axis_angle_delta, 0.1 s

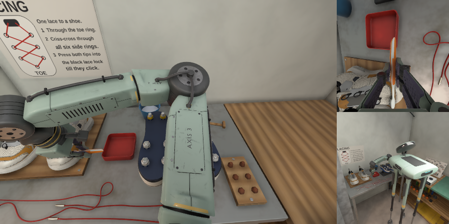R 510 324 92, 35 -3 -94, -92 -19 -34, 11. Base. Head 6 40. Camera 241 9 519, 76 8 -64, 10 -99 0

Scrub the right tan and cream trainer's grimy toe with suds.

position: 0.0 0.0 0.0; rotation: 0.24 -0.02 -0.97 0.8; gripper: 0.0
head: 0.0 -0.1
